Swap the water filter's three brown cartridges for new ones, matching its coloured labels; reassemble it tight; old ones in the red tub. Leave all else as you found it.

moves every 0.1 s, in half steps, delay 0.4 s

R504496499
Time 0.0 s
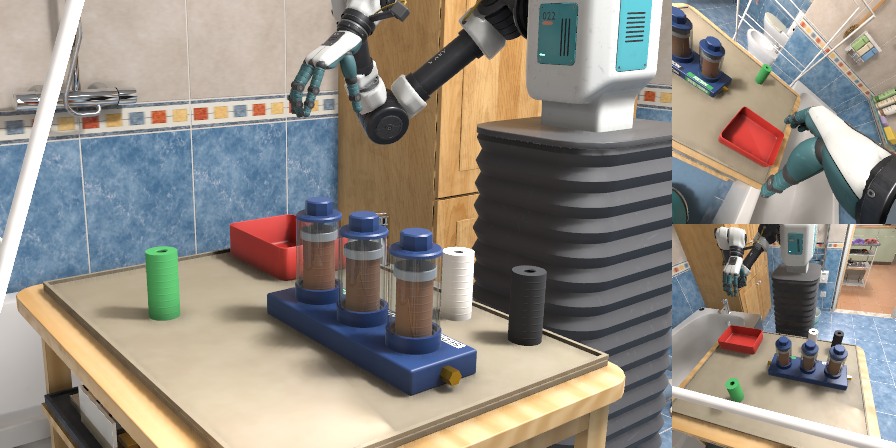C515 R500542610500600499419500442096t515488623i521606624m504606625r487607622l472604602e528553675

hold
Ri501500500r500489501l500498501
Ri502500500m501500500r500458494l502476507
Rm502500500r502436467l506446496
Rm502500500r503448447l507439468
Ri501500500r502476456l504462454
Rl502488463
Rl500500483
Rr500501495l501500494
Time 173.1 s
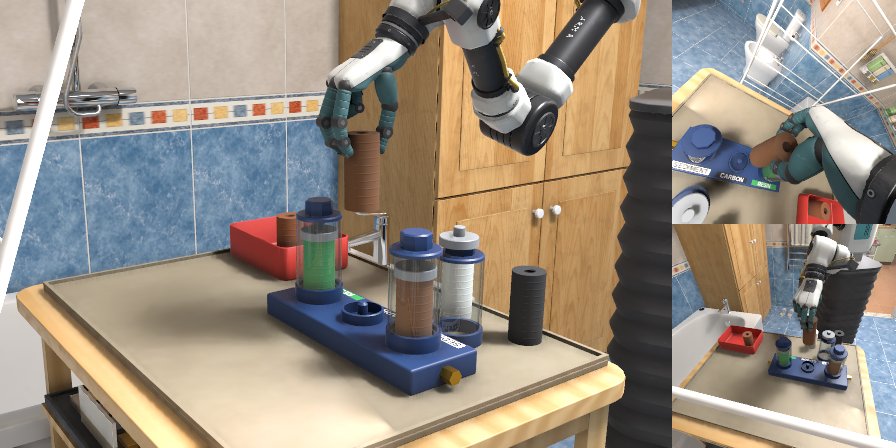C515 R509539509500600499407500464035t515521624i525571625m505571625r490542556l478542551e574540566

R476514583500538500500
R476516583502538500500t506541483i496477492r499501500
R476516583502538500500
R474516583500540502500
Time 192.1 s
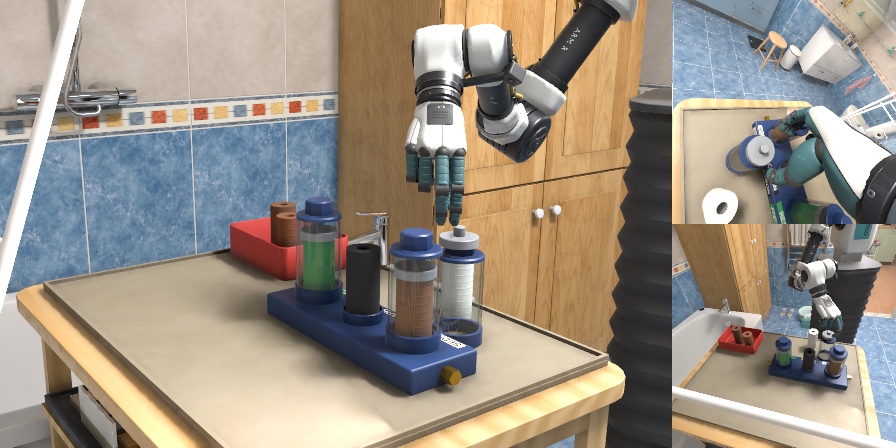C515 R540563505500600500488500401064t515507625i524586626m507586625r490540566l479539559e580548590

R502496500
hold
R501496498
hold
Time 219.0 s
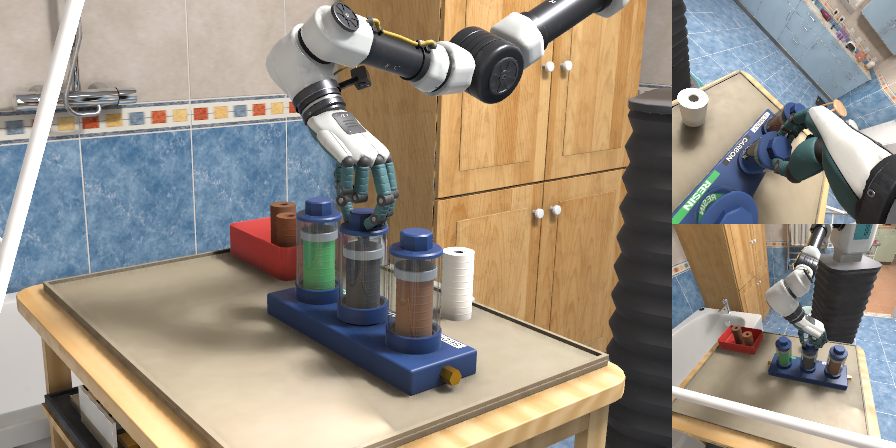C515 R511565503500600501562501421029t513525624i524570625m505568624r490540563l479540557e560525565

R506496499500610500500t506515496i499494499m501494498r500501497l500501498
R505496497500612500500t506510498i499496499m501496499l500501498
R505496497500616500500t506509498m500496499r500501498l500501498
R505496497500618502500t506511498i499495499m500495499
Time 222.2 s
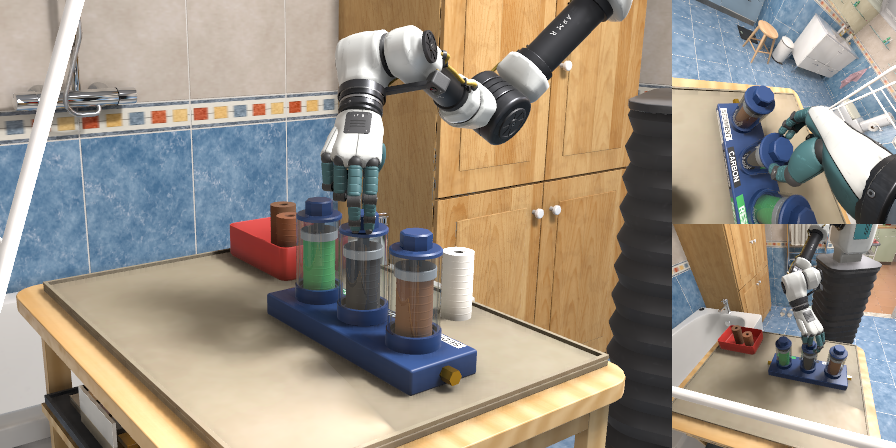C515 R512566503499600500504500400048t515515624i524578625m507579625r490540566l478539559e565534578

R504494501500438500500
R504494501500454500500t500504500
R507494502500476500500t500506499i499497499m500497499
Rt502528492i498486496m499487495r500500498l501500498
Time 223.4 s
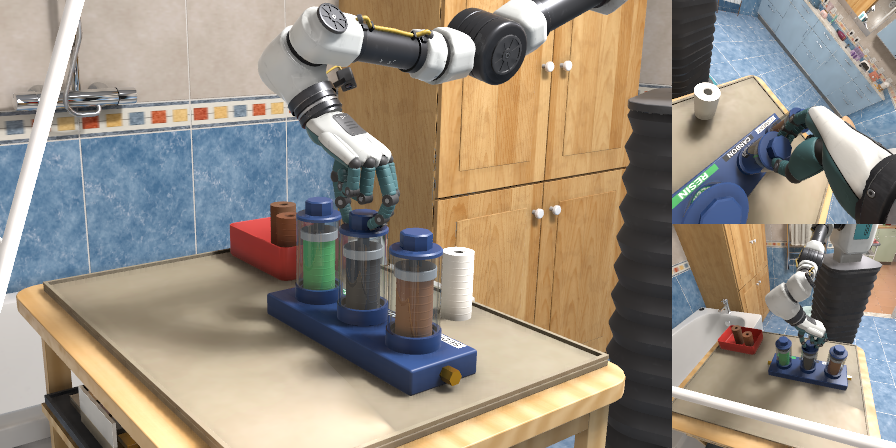C515 R511566503500600500581500442029t514525624i523570625m505568625r490540563l479539556e559512552

R507496502500590500500t504508498i499495499m500497499r500501497l500501498
R506496500500602500500t505506500i499497500m500499500
R506496500498606500500t505504500r500502499l500501499
R508496500498608500500t506506499r500501501l500500501
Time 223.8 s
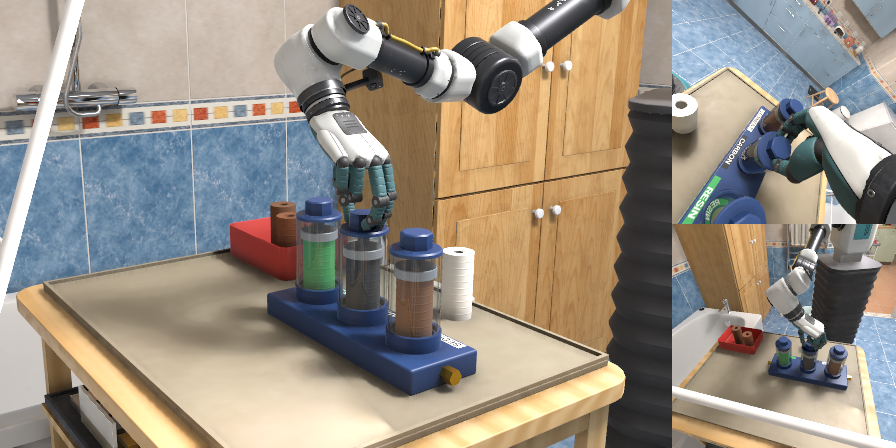C515 R511565503500600500555500416029t513524624i524569625m506567625r490540560l479540554e561525566

R506498499500610500500t505505499
R503498497500614500500t504504499i499497499r500500502l501500502
R503498497500616502500t504505499r500500502l501500502
R505498497500618502500t504510498i499495498m500495498r499500501l500500501
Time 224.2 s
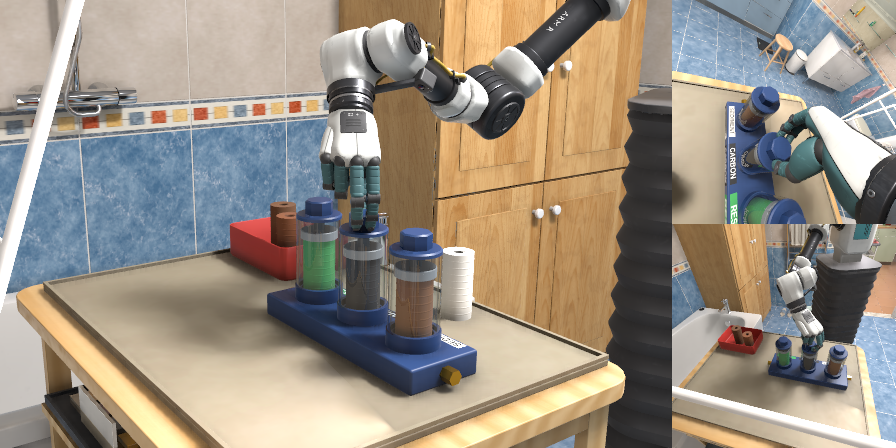C515 R511565503500600500492500400031t513522624i524569626m506568625r490541557l478541552e567537581

R505498497502620501500t504515497i499493498m500493498r499500499l500500499
R503498497502620500500t505522494i499489497m500489496
R503498497502620500500t505528491i499486496m500486495r500501498l500501498
R503498495502618501500t505528491i498485496r500501498
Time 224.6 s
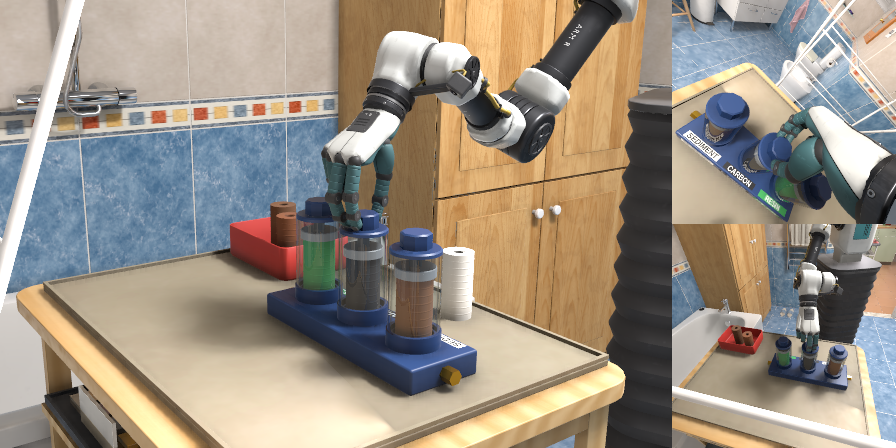C515 R511565503501600500424500435032t514522624i523569626m506569626r490542559l479541554e580546575

R503496495502618501500t505527492l500501498
R503496495502616500500t506525493i498487497m500487496
R501496496502600500500t505521494i499489497m500489496r500501499
R501496498502578501500t505516496i499491498m500492497
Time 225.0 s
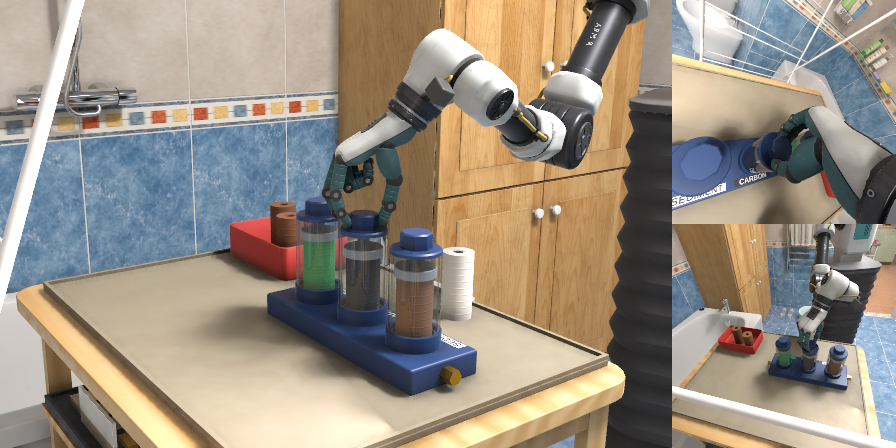C515 R512566504501600499401501511030t514523624i524569625m506568625r490542558l478541553e588545556

R503496497500548502500t503508499i499495499m500496499
R501496498500520500500t500501500i499500500m500499500r500499500
R501496498500490498500t500498500i500502500m500501500
R503496497500464500500t500496500i500504500m500503500
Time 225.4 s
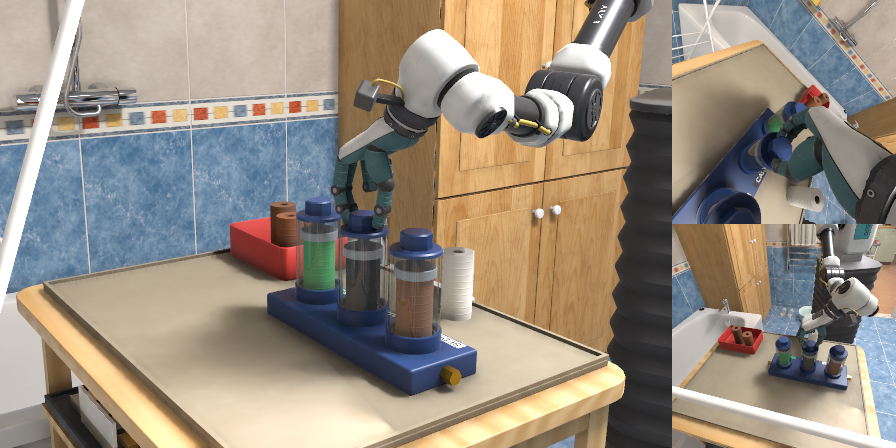C515 R512566503501600500437501578030t514524624i524569625m506568625r490543556l478542551e584531539

R504496499500438500500t501492500i500508500m500509500r500499502l500499501
R504498499500412500500t501493500i500508500m501509499r500499504l500499503
R502496501500396500500i500504500m501508499
R503496503500392502500t501499500m501502500r500499506l501498506
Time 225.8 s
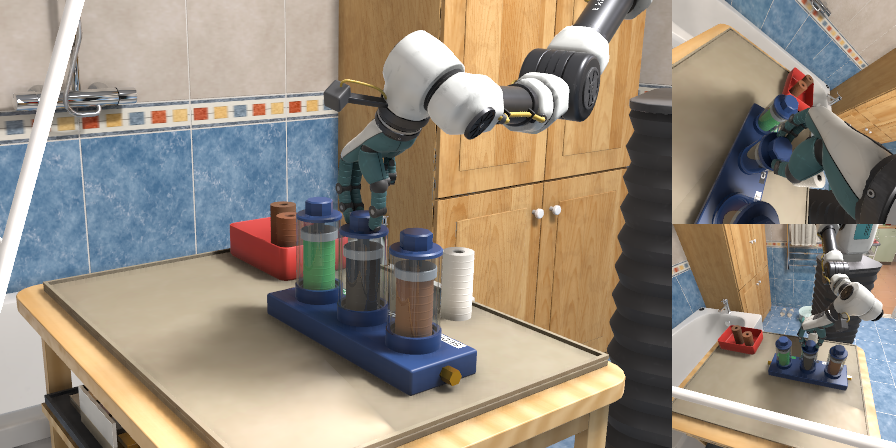C515 R511566503500600500452500588033t513522624i523571625m505570626r490542556l478542551e582526536

R503494503500388502500l501499504
R502496501500390500500m500498500r500499505l500500503
R502496500500390500500r500500502l500500502
R502496500500388500500m500499500r500500502l501499502
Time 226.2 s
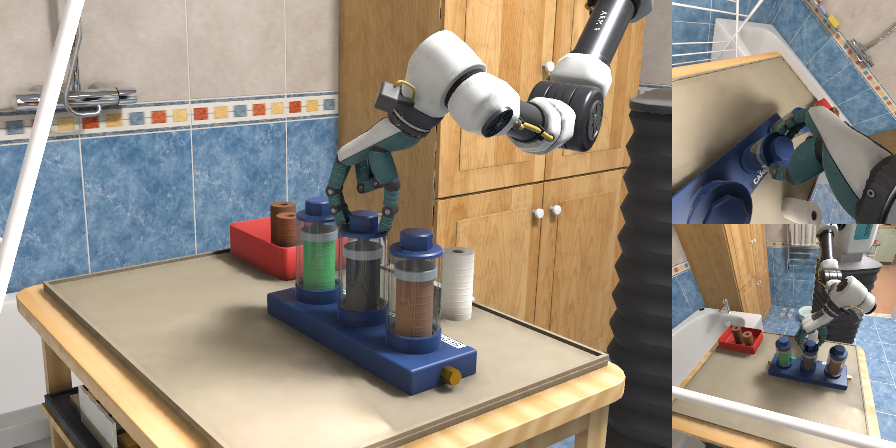C515 R512566503501600500409501541050t514515624i524579625m506581625r490541560l478541554e589542550

R504496499498388500500l501499502
R502494500498390499500
R502496501500388498500
R502496501500388498500
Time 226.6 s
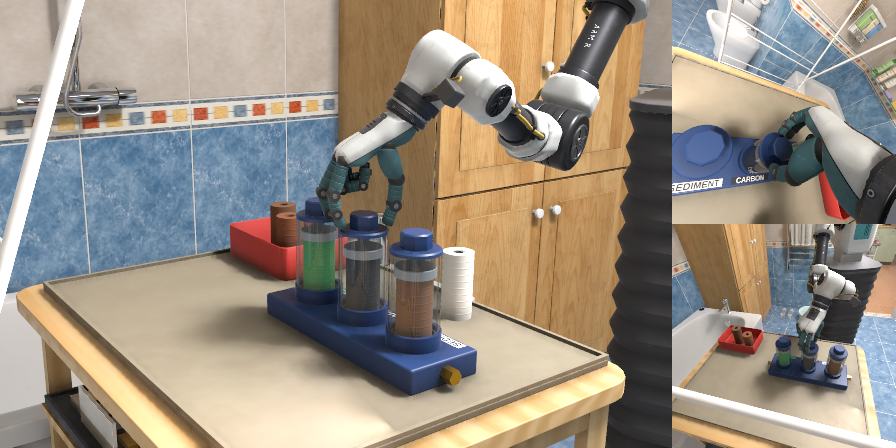C515 R511566503500600501403500476049t515515624i524579625m506579625r490540565l478540558e586547563

R502496501500390498500
R502494500500394498500
R500494500498396499500t500511500i500489500m500489500
R502496500498398499500t501508499i500496499m500496499r500500499
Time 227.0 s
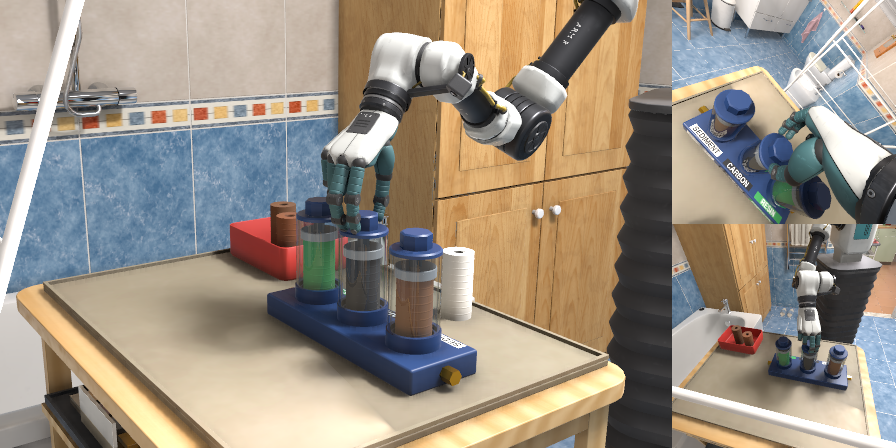C515 R512566503500600501456501410048t515515624i524579625m506579625r490540566l479539559e571541581

R502496501500406500500m500497499r500500498l500500499
R504494499500422500500t500509499i500497499m500497499l500500498
R504494499500444500500t500509499m500495499r500500498
R506494499500468500500t500509499i499495500l500501498
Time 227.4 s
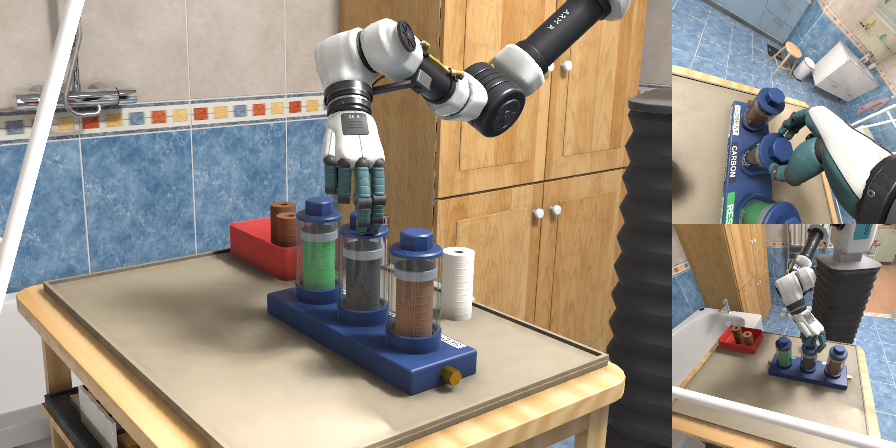C515 R512566503500600501519501402045t515517624i524576626m506577626r490540566l479539559e564533576

Rt499511498i499495500m500496499r500501498
R506496500t499512497m500496499
Rt499514497i500494499m500495499
Rt500515497i500493499m500494499
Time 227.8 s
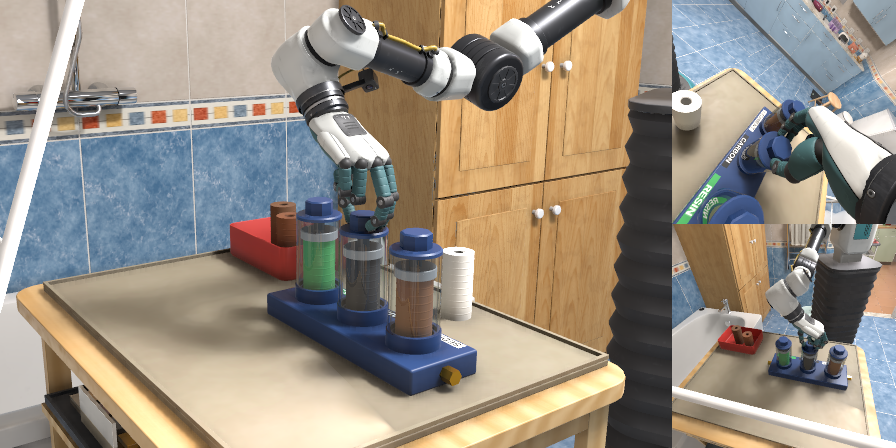C515 R511566503500600499567500426033t516523624i524571625m506571624r490540564l479539558e560521561

R504496499502514500500t500516496l501500499
R504496501502534500500t501518495i499492498m500494498r500500499
R504498501500560500500t501519495
R504496501500582500500t502520495m500494498
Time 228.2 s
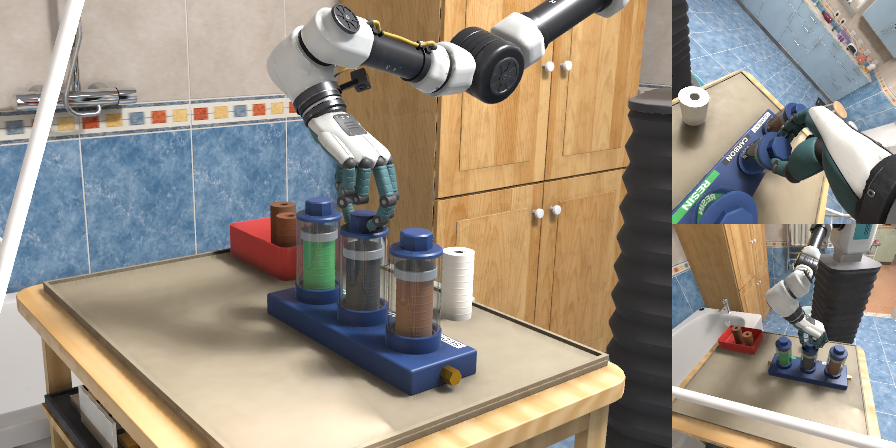C515 R511566503500600499572500430032t516523624i523571625m506570624r490541562l478540557e559519559

R506496500498596500500t503521495i499491498m499493498
R506496499498602500500t504522494
R506496499500608500500t505523494i498490498m500492498r500500499
R505496497500612500500t506524493m500491497l500500499
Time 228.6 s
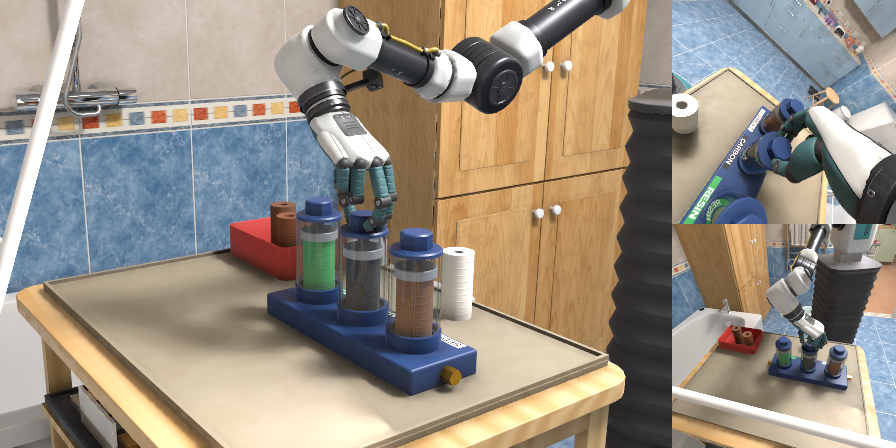C515 R511566503500600501549500413031t514524624i524570625m506569624r490541562l479540556e562529570

R505496497500614502500t506525493i498489497m500490497
R505496497500616502500t507526492i498488497
R503498497500618502500
R503498495500620502500t507528490i498487496m500489496
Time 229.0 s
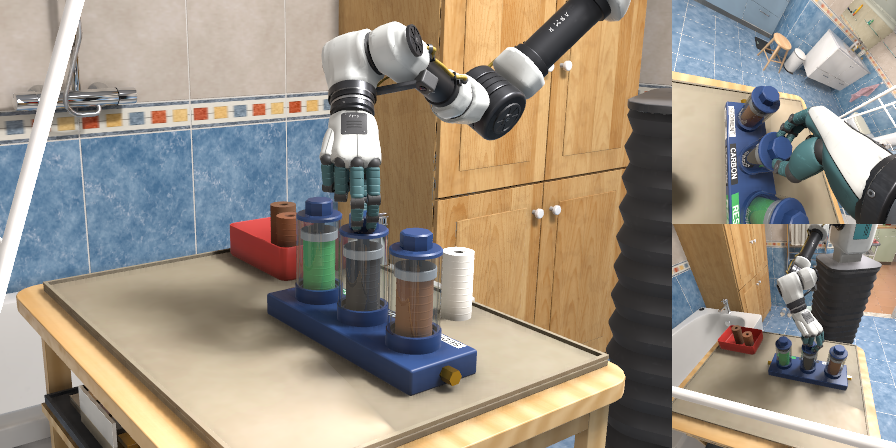C515 R511566504501600501480501402030t513524624i524570625m506570625r490541561l479540556e570540581

R503496495500622502500
R503496495500622500500t507530490i499486496m500488496r500501499
R501496496502620500500t507531489i499485496m500487495
R501496496502620500500
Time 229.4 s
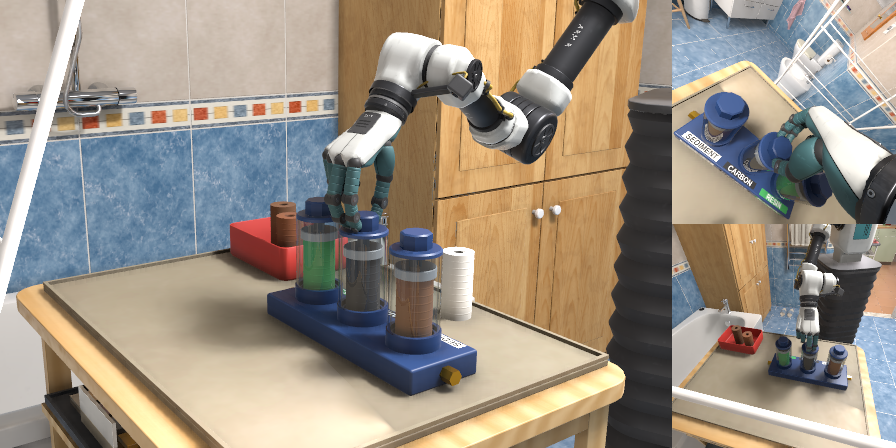C515 R511566504501600500422500437030t514524624i523570625m506569625r490541561l479540555e580547574

R501496496502618501500t508533488i498484495m500486495l500501499
R501496496502608501500
R501496498502594501500t510534486i497483495m500485494r499500499
R502494500502578500500t513535486i497483495m499484494
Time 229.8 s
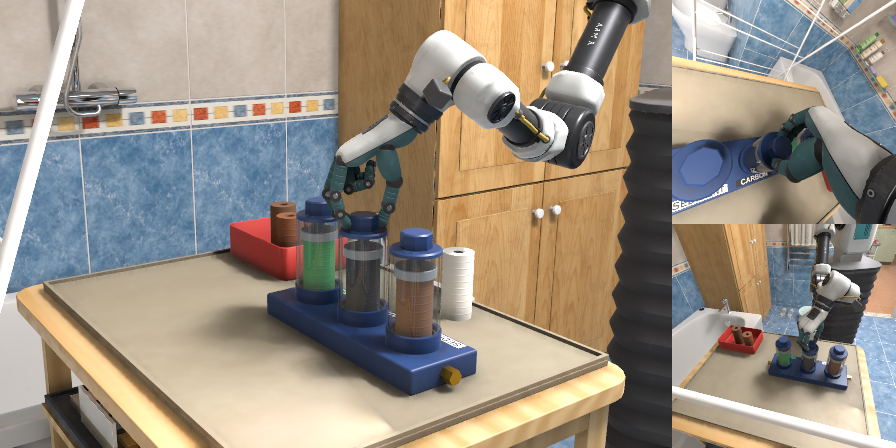C515 R512566504501600499403501526030t514525624i524570625m506569625r490542560l479540555e588542550

R504494499500566500500t516536485i497482495m499482493
R504494501500554500500
R504494501500544500500t519537484i496481494m499481492
R504494501500528500500t522538483m499480492r500500499l500500499
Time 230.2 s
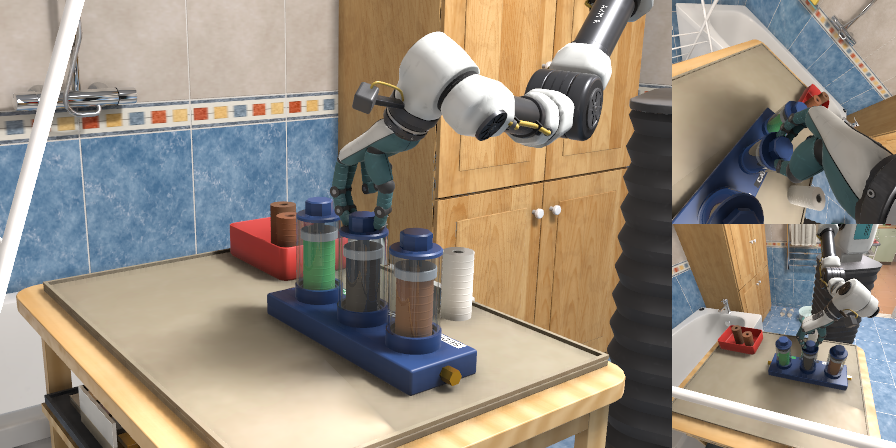C515 R511566503500600500438500578029t509526623i524569625m506570625r490542560l478541554e585531539

Rt525539482i495481494m499479492
Rt526540481i495481493m499478491r500501499
R506494500500506498500
Rt526541479i495479492m499477490
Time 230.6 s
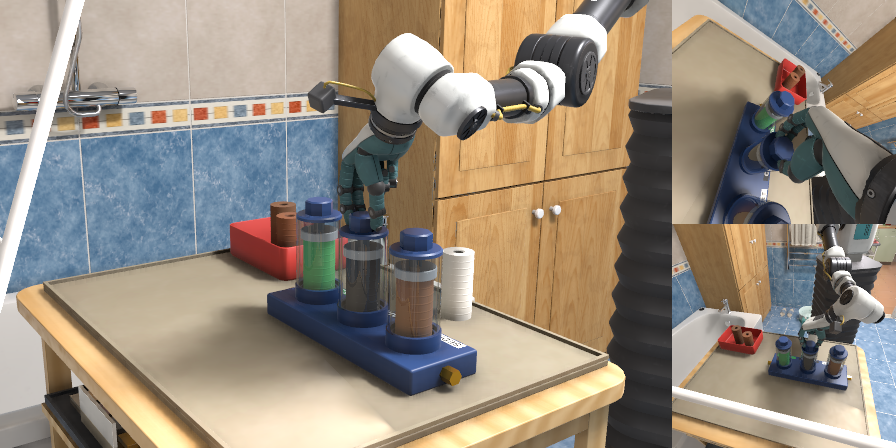C515 R511566503500600500470500596026t504527622i526567625m506571625r490542559l478541554e580518532

hold
Rt526543477i495478491m498476489r500500499l501500499
Rt517526492i497487496m498486495
R506496500t502502500i500499500m500498500r500500501l500500501
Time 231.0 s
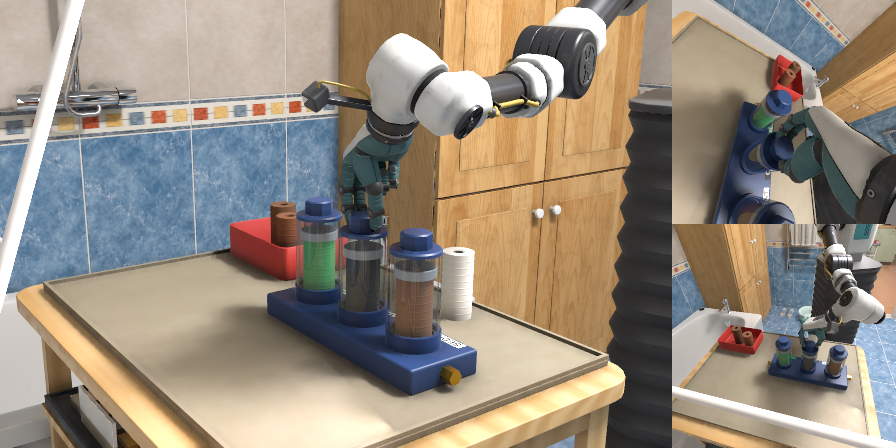C515 R511566503499600500474500597026t503528622i525567625m506571625r490542558l478541553e579516531

Rt500498500i500502500m501502500r500500501l500500501
Rt501496500i499504500m501503500
Rt504488501i499509500m500508500r500499501l500499501
R505494503t509483501i499514500m500513500r500498503l500500502
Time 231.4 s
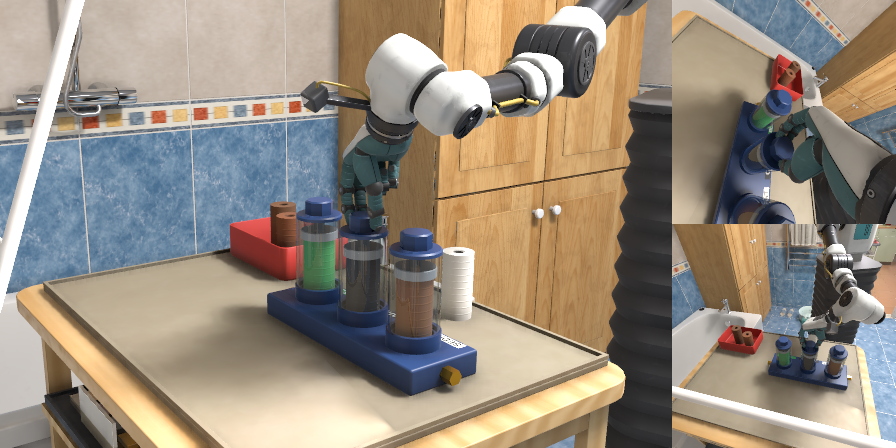C515 R511566503500600500474500597026t503528622i526567625m505571625r490542557l478541552e579516531

Rt509489502i498514500m499514500r500498504l500500502
R503492503t508496501i498504500m499508500r500498503l500500502
R503488503i499498500m500497500r500499503
R502478501t503501500m500493500r500500502l500500502
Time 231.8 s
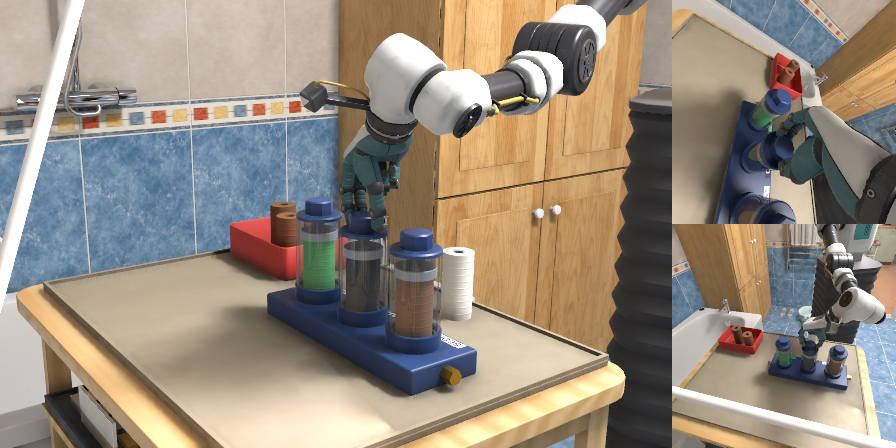C515 R511566503500600500476500597041t504520623i526575625m507577625r490542559l478540554e579515531

R502472501500492500500i500498500r500500502
R502472501500478500500r500500502
R505476503502468500500r500500502l501500501
R506478500500462502500r500501501l501498502
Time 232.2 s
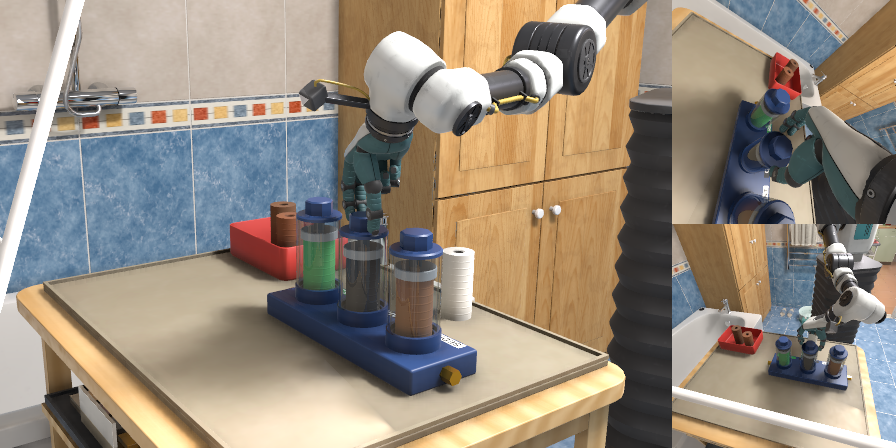C515 R512566503500600500477500597057t513513624i524582625m506587625r490539563l478540556e579515531

R507480496500460502500l501500501
R509482494500458500500l500499501
R510482491500460500500l500500501
R512484489500460500500
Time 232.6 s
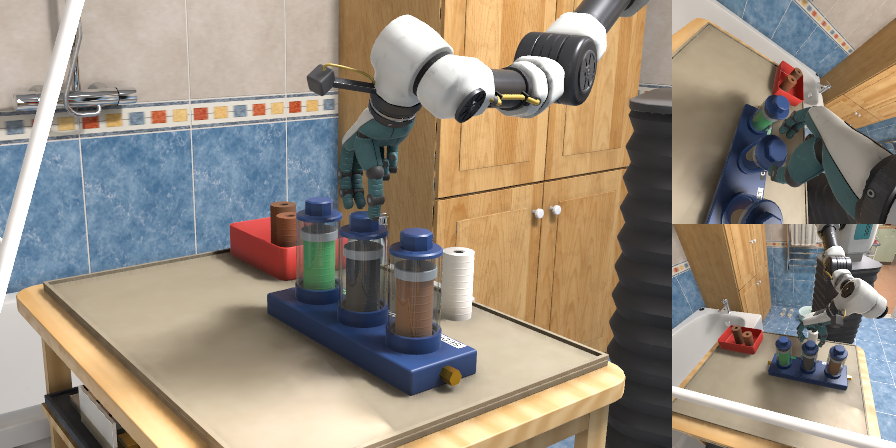C515 R511561503501600500465500594053t515513624i524581625m506581625r490539565l478541557e580520533

R515488486500460500500
R516492483500460500500
R518492481500460500500
R519494479500460500500
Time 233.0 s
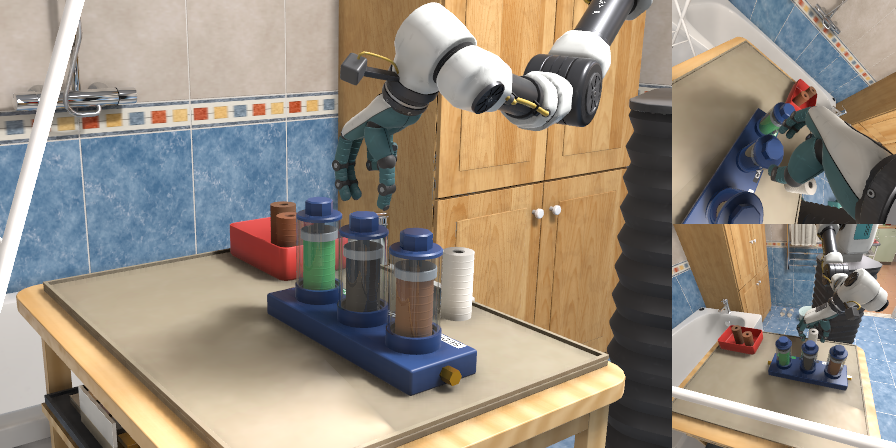C515 R513557502500600500437500578053t515513624i524581625m506581625r490540566l478539559e585529537

R523498476500460500500
R527500468499462502500
R535502458499474502500
R544506445500496500500
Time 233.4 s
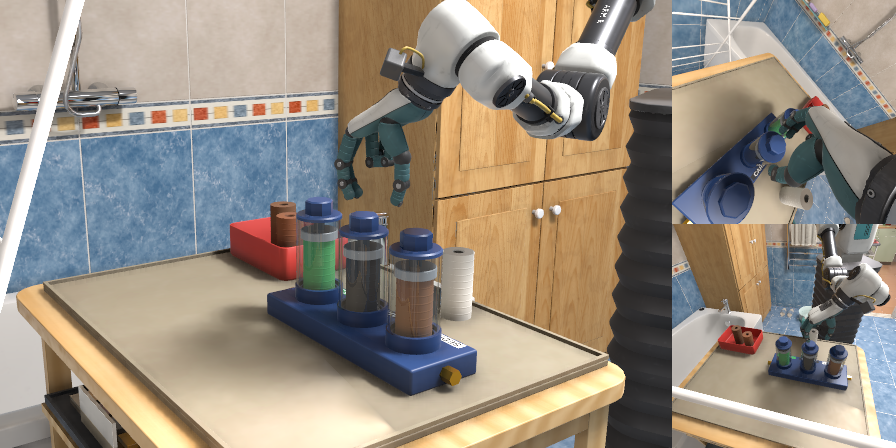C515 R515556498500600500420500560053t515513624i524581625m506581625r490540566l478539560e588533539

R546508445500516500500
R538506453500526500500
R524502471500532500500
R512498489500536500500
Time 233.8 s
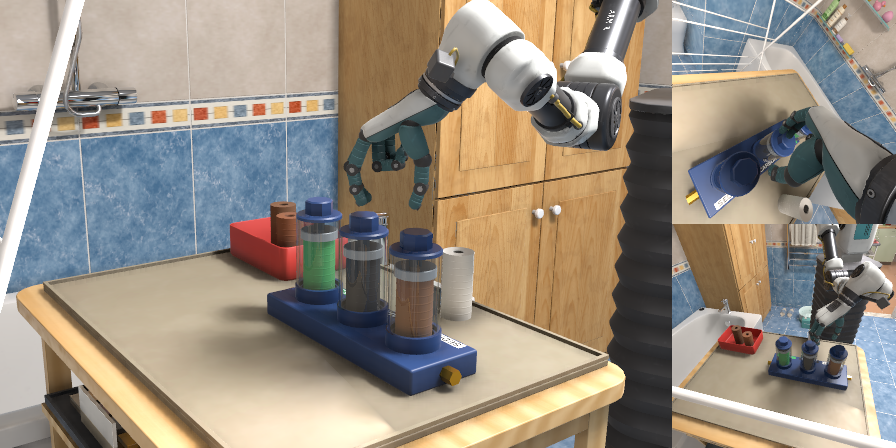C515 R520557492500600500408500538053t515513624i524581625m506581625r490540566l478539560e594536539

R504496499500536500500
R502496501500534500500
R502496501500526500500
R504496501500514500500
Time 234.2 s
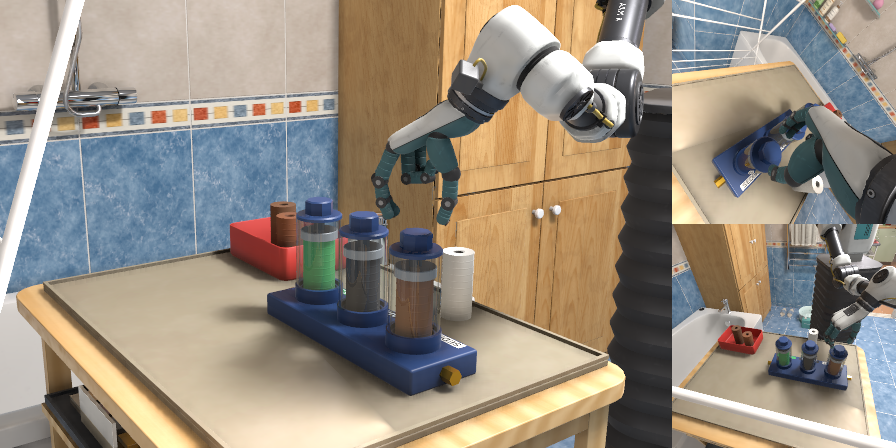C515 R527559482500600501414500552053t515513624i524581625m506581625r490540566l478539560e597530530

hold
hold
hold
R500506502498500500500
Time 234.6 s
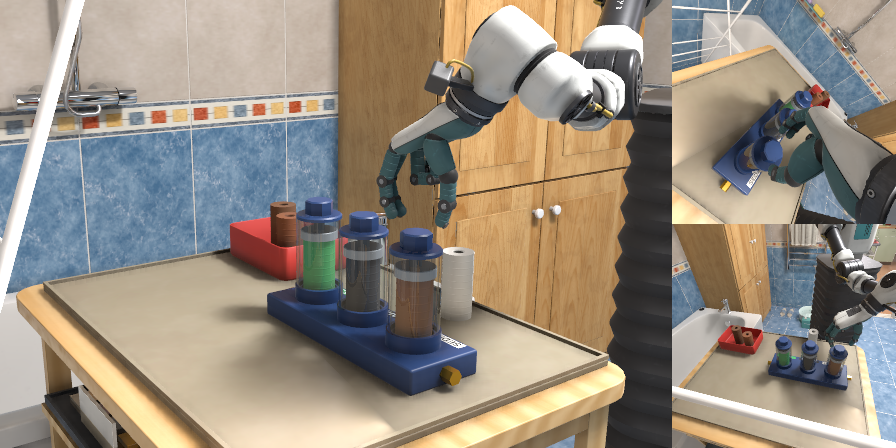C515 R527559482500600501428500570053t515513624i524581625m506581625r490540566l478539560e595524527

R500516500t500505500i500495500m500495500
R500524500
R502524500i500495500m500495500
R502522501t500504500i500495500m500495500
